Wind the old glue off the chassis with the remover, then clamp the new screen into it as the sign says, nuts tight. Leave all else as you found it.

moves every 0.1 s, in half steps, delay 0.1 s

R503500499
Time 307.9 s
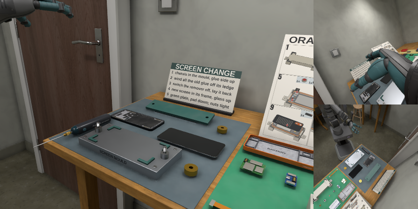C521 R441500375518529594596473490081t513490603i518589604m503590605e366481269

R503496499
R503484499e500484500
R502466501e500466500
R502448501e498452499
R502438501e496450500
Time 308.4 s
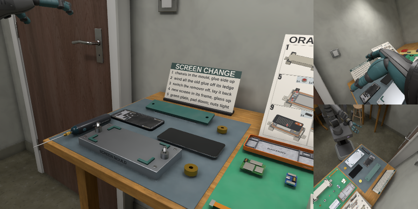C521 R441497375518529594596472490081t513490603i518589604m503590605e366478269

R503440499e496450500
R503444499e498450499
R503452499e500450500
R503452499e500450500
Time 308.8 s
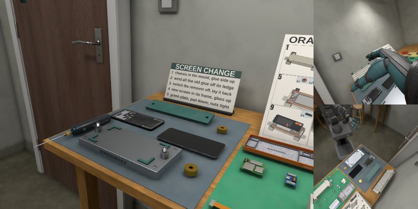C521 R441487375518529594596472490081t513490603i518589604m503590605e366470269

R502452501e500450500
R502452501e500450500
R502460501e504450500
R503476499e504462500
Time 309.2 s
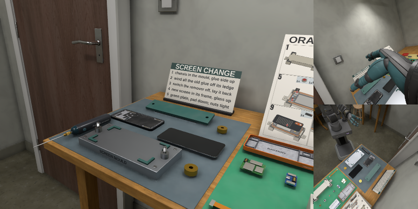C521 R441479375518529594596472490081t513490603i518589604m503590605e366461269

hold
hold
hold
hold
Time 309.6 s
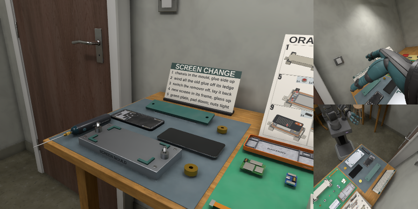C521 R441476375518529594596472490081t513490603i518589604m503590605e366456269

hold
R502500501
R504500506498498499500
R509504519492496499500
R520508535485492495500
R528516551476488494500
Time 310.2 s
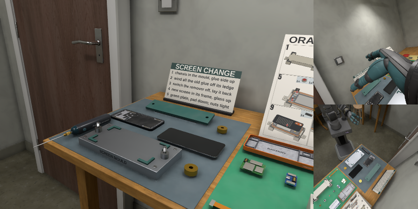C521 R442476376517530594596472491081t513490603i518589604m503590605e367456270

R537524566470482489500
R546534576464478487500
R557548581459476484500
R567566583453474482500
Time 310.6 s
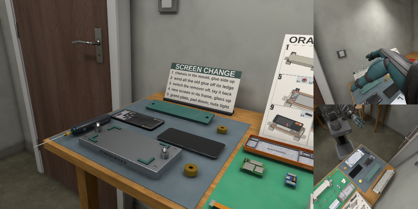C521 R447480387511545589594467506081t513490603i518589604m503590605e376454279

R575584583448472480500
R580602578444470478500
R582618568442470477500
R583632555442470477500
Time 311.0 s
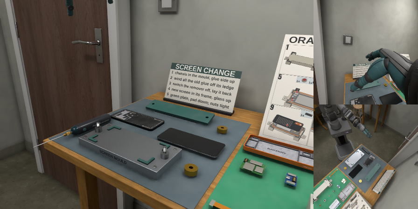C521 R459494400503569572587463532081t513490603i518589604m503590605e391457294

R580640541442468477500e581570589
R576644526444468478500
R565642515446470479500
R557634505451472481500
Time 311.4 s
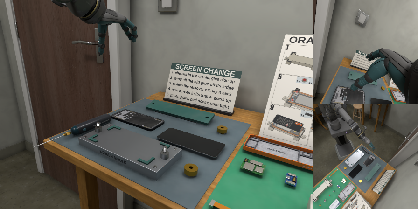C521 R473519408502590544574469560081t513490603i518589604m503590605e406468310

R547618496457476484500
R539600491464480487500
R527576488472484490500
R517552490481488494500
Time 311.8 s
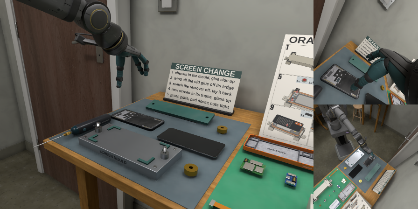C521 R482541407507598518561482577081t513490603i518589604m503590605e415481319

R509528493491494496500
hold
hold
hold
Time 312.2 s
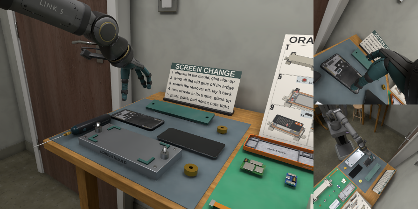C521 R484548405509599510556487582081t513490603i518589604m503590605e417486321

hold
hold
R501498498
R502496496
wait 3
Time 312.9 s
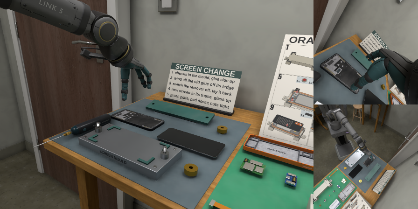C521 R484548405509599510556487582081t513490603i518589604m503590605e417485321

hold
Ri499500500m500494500
Ri497500500m500472495
Ri496500500m501453477
Ri496500500m502455463
Rm502473465
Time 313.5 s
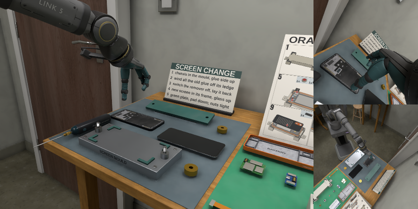C521 R484548405509599510556487582069t513490603i515589604m503553594e417485321

hold
hold
Rm500500495
R502504501t500501500i500501500
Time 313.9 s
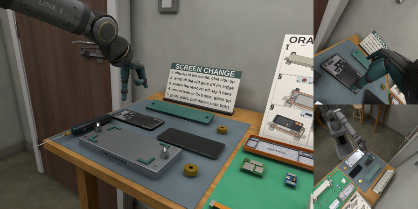C521 R484548405509599510556487582060t513490603i513588604m505536566e417485321

R503522503494500504500
R505544509491498507500t500501500i500499500
R507566514486498512500i500499500
R508580517486498513500t500501500
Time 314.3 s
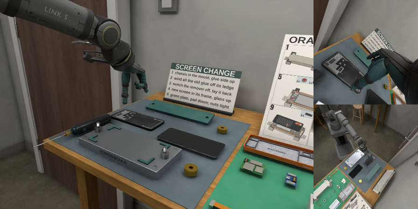C521 R485553406506600507556491582059t513491603i513587604m505537563e418489322

R505580513486498512500
R504572511490498509500
R502556505
R502542501497500501500
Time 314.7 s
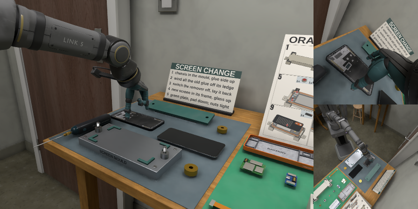C521 R486566408499600499555501583058t513492603i513587604m505537563e422505327

R501524498
R501510498
hold
hold
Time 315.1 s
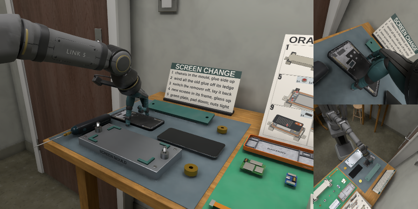C521 R486571408499600498555502583058t513492603i513587604m505537563e422510328

hold
Ri500499500
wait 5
Ri500497501
Ri500496501
Ri500494501
Ri500494501
Ri500493502
Ri500493502
Ri500492502
Ri500492501
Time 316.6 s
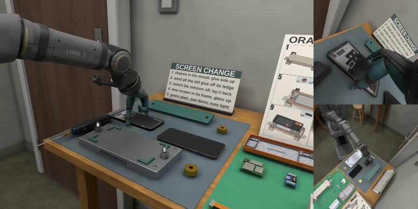C521 R486570409499600499555502583056t513492603i513582605m505537563e422510328

Ri500492501
R499504497t500500501
R498508499
R498510499i500493501
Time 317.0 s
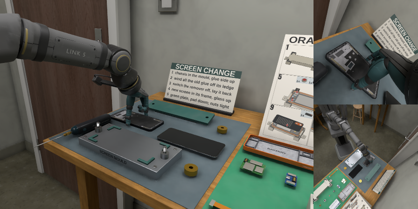C521 R486570409499600499555501583054t513491603i513580606m505537563e422510328

R499512497
Ri501493501
R500512496t500505501i501495502
Rt500507501i501496500
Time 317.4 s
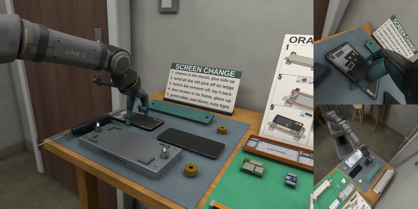C521 R486570409500600500555500583054t513491604i512578606m505537563e422510328

Rt500505501i501502500
Rt500510502i501495500m500500499
Rt500519503i501484501m500500497
Rt500527502i501475499
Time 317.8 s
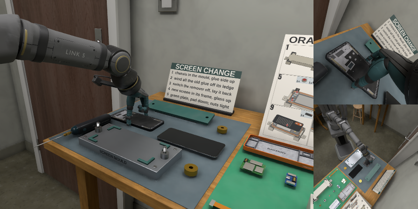C521 R486570409500600500555500583051t513494604i513579606m505537562e422510328

Rm500500497
Rt501524501m500500497
hold
Rm500500497
hold
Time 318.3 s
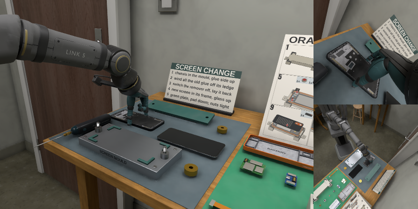C521 R486570409500600500555500583048t513497605i512578606m505537558e422511328

hold
R500510496t500513502i501486501
R500508496t500501500i500499500m500500501
R499506497t500499500i500501500
Rt500499500i500502500
R499510497t500499500i500502500
R499514497t500499500i500503500
